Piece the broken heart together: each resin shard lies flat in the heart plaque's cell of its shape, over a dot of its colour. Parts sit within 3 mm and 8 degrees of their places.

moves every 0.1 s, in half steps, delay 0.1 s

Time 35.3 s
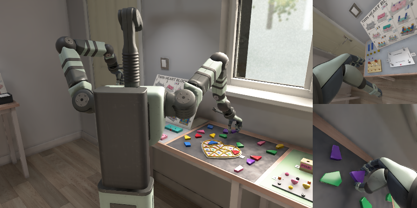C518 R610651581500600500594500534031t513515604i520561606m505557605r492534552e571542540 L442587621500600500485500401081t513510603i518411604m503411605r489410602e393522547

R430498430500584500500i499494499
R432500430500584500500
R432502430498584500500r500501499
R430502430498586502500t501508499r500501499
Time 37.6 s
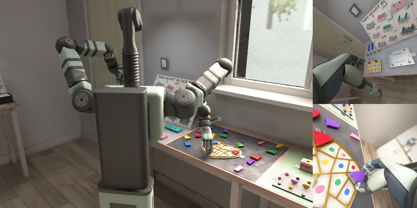C518 R565656537503600500496500400031t512515604i520561606m505557605r492535549e578549539 L442588621500600500485500401081t513510603i518411604m503411605r489410602e393522547

R498508498500504498500
R500506498
R500504498
hold
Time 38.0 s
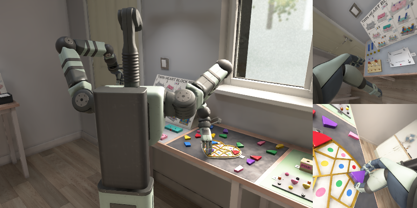C518 R565658537505600499493499400031t512515604i520561606m505557605r492535549e578551540 L442588621500600500485500401081t513510603i518411604m503411605r489410602e393522547

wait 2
Rt501504500i500497500m500499500
Rt500499500i500499500m500499500
Ri500501500m500501500
hold
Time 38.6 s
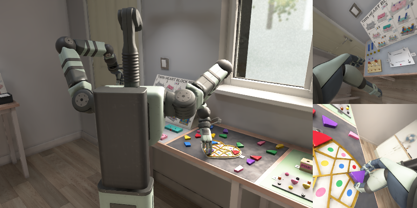C518 R565658537505600499493499400032t512514604i521561606m505557605r492535549e578551540 L442588621500600500485500401081t513510603i518411604m503411605r489410602e393522547

Rt500499500i500501500m500502500
Ri500502500m500502500
Rt500495500i499506500m500506500
Rt500495500i499508499m500511500r500499503
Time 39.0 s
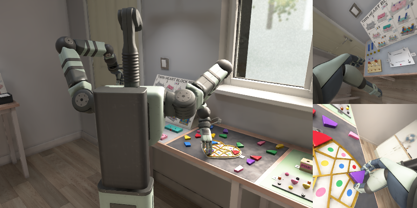C518 R565658537505600499493500400035t512513604i521563606m505559605r492535549e578551540 L442588621500600500485500401081t513510603i518411604m503411605r489410602e393522547

Rt500497500i499505499m500509500r500499504
Rr500499505
Rt500501500r500499504
Rm501500500
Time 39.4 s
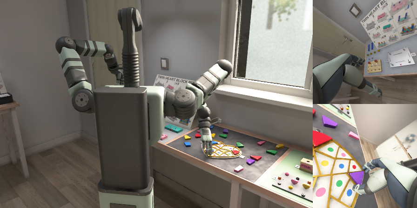C518 R565658537505600499493500400047t512509604i520569605m505569605r492534553e578551540 L442588621500600500485500401081t513510603i518411604m503411605r489410602e393522547

R500490498
R500474498
R500472498
hold
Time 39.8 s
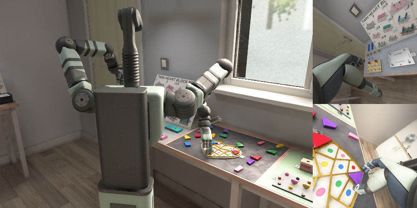C518 R565656537505600499493500400046t512510604i520569605m506569605r492534555e578549539 L442588621500600500485500401081t513510603i518411604m503411605r489410602e393522547

R500496498
hold
hold
R497484509502488500500t500497500i500503500m500504500e489492506
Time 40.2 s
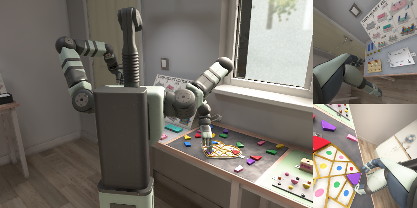C518 R565654537505600499493499400046t512510604i520569605m506569605r492534555e578548538 L442588621500600500485500401081t513510603i518411604m503411605r489410602e393522547

R497474521502472500500t500493500i500507500m500507500e474482514
R496478535500454500500t500492500i500508500m500508500
R494490548500440500500
R494498560500428500500
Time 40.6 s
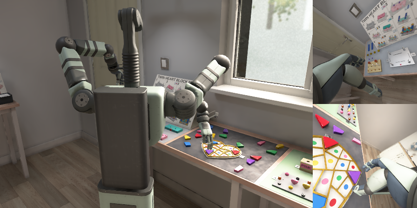C518 R565650543505600501518500402059t512504604i520576605m506576605r492534555e569544544 L442587621500600500485500401081t513510603i518411604m503411605r489410602e393522547

R493500566498420500500
R493498566498416502500
R495498566500414502500
R495498568500416500500
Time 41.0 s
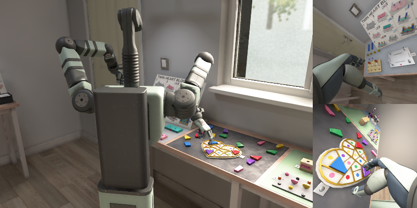C518 R563650555502600502564500423062t512502604i520577605m506577605r492534555e556543551 L441588621500600500485499401081t513510603i518411604m503411605r489410602e393522547

R495498568500416500500
R495498568498416500500
R495500568498416500500
R495508568498414500500e492502503
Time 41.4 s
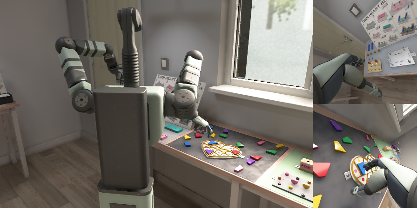C518 R562650570501600501597500476062t512502604i520577605m506577605r492534555e545541554 L441588621500600500485500401081t513510603i518411604m503411605r489410602e393522546

R495516566500416500500
R496520560500426500500
R496520551500436498500
R498520537500452498500
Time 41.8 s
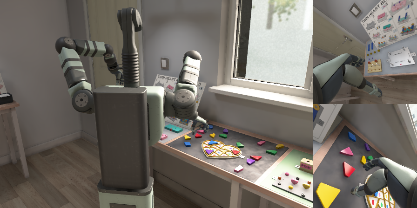C518 R560654586500600500591500540062t512502604i520577605m506577605r492534555e545542555 L441588621500600500485500401081t513510603i518411604m503411605r489410602e393522546

R498518523500470500500
R498512511500486502500
R500504502500494500500
hold
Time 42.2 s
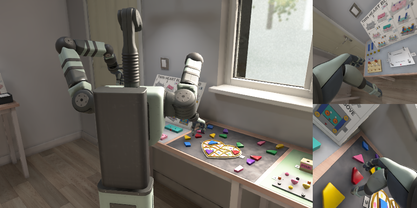C518 R560657591500600500582500557062t512502604i520577605m506577605r492534555e546544556 L441588621500600500485500401081t513510603i518411604m503411605r489410602e393522546

hold
R499510496500502502500t501502500i500497500m500498500
R499520496t501506500i500494500m500495500
R501522496500502500500t500509500i500490500m500491500
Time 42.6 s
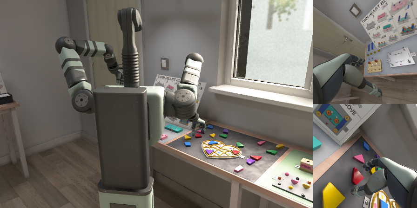C518 R560659591500600500582500558061t512502604i520576605m506576605r492534555e546546557 L441588621500600500485500401081t513510603i518411604m503411605r489410602e393522546

R500516498t500511500i500489500m500489500
R500508498t500512500i500489500m500488500
R500502498t500511500i500489500m500488500
Rt500509500i500496500m500495500
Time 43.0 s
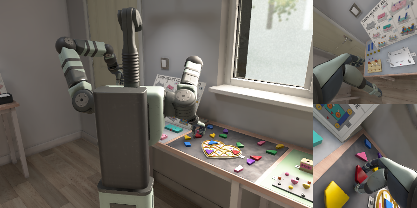C518 R560662590500600499582500557036t513515604i520563605m506564605r492534555e546548558 L441588621500600500485500401081t513510603i518411604m503411605r489410602e393522546

Rt500498500i500501500
Rt500503499i500499499
R500496498t501506499i500496500m499497499r500500498
R500482498i500496500
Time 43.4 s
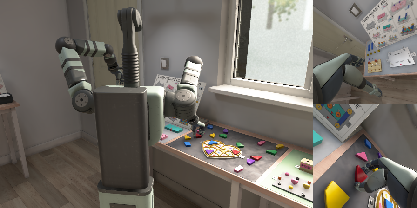C518 R560662590500600500582500557033t513516604i520562605m506561605r492534555e546548558 L441588621500600500485500401081t513510603i518411604m503411605r489410602e393522546

R501466496500498500500t501507499i500496500m500496499r500500497
R506458485502488500500i500495499m500495499
R510458472502476498500t500507499r500500498
R515462453502460498500r500500498
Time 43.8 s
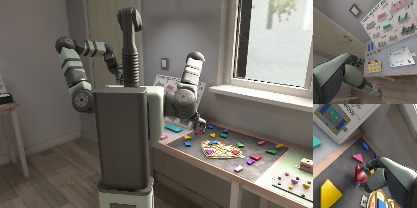C518 R560655589500600500578500562031t513516604i520561605m505560605r492534552e547543555 L441588621500600500485500401081t513510603i518411604m503411605r489410602e393522546

R520470440504446497500
R520482438506446497500r500500498e586474429
R517494444504450499500e576488435
R514500449504452499500e578498432
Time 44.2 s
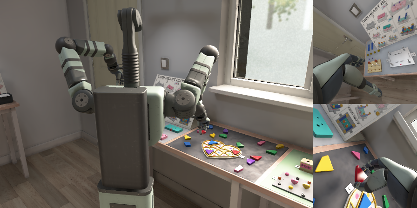C518 R565650576501600503548496588031t513516605i520560605m505560605r492534550e565534538 L442587621500600500485500401081t513510603i518411604m503411605r489410602e393522546

R514500449506452497500m500497499r500501499e583510426
R512498447506454499500e576518423
R512496449506454499500e567522424
R513498445506448499500e550520435
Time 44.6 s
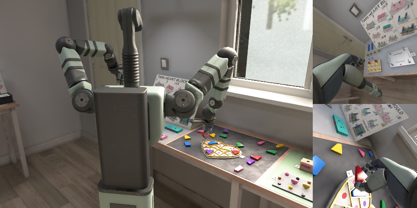C518 R568650565500600507516493598031t513516605i520560605m506560605r492535549e581537522 L442587621500600500485500401081t513510603i518411604m503411605r489410602e393522547

R517500428508436499500i499496499r499501499e540518437
R518498414510426498500e531514440
R519498406510422500500
R517502404508422501500
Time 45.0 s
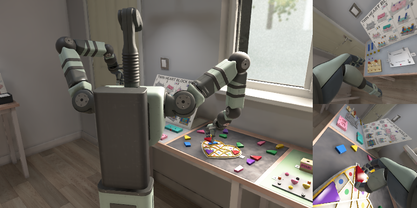C518 R571649551496599511473488596031t512516605i520560605m506560605r491535548e587539512 L442588621500600500485500401081t513510603i518411604m503411605r489410602e393522547

R512512415505432503500
R509518430503444504500
R504520449502460502500
R502518465502474502500
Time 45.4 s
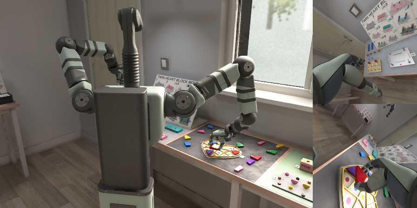C518 R574652534488599512434483573031t512516605i520560605m506560605r491536548e591543508 L442588621500600500485500401081t513510603i518411604m503411605r489410602e393522547

R499510484500486500500
hold
R498498498
hold
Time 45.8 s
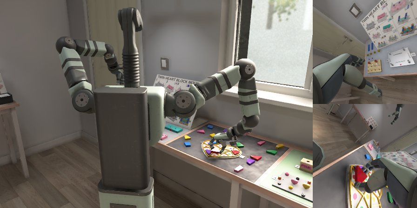C518 R574654531487599511427483567031t512516605i520560605m506560605r491536548e592546509 L442588621500600500485500401081t513510603i518411604m503411605r489410602e393522547

R498498498500502500500
R496498501502506500500
R494502501502508500500
R496504501
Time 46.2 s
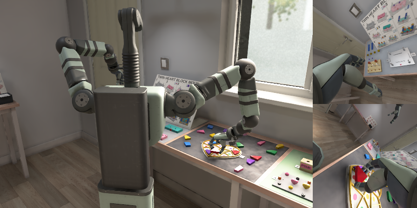C518 R574655532487598512430482569031t512516605i520560605m506560605r491536548e592546508 L442588621500600500485500401081t513510603i518411604m503411605r489410602e393522547

R498506498
R498508498
R498508498
R498506498
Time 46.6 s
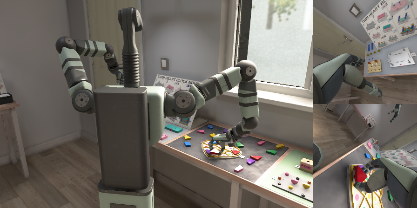C518 R574656532487598512430482569031t512516605i520560605m506560605r491536548e593548508 L442588621500600500485500401081t513510603i518411604m503411605r489410602e393522547

R498504498
Rt502508499
hold
hold
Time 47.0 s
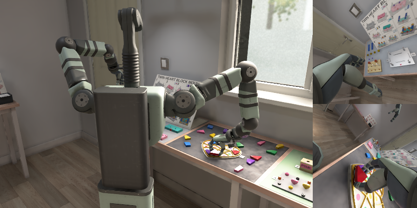C518 R574657532488598512430483569031t513516605i520560605m506560605r491536548e594549508 L442587621500600500485500401081t513510603i518411604m503411605r489410602e393522547

Rt501505500i500498500m500498500
Rt500501500i500499500m500499500
Rt500499500i500501500m500501500
hold
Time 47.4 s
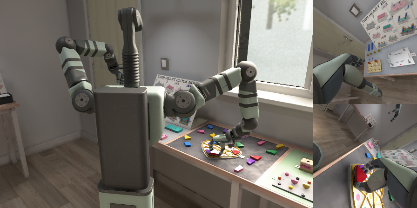C518 R574657532488598512430483569033t513515605i520562605m506561605r491536548e593549508 L442588621500600500485500401081t513510603i518411604m503411605r489410602e393522547

R500500498t500499500i500501500m500501500
Rt500498500i500501500m500501500
Rt500495500i500503500m500503500
Rm500503500
Rt500494500
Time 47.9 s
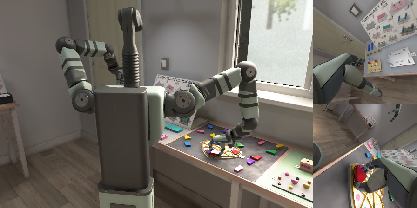C518 R574657532488598512430483569036t513515604i520564605m506563605r491536548e594549508 L442588621500600500485500401081t513510603i518411604m503411605r489410602e393522547

Rt500494500
R500498498
R500486498t500495500
R498478498
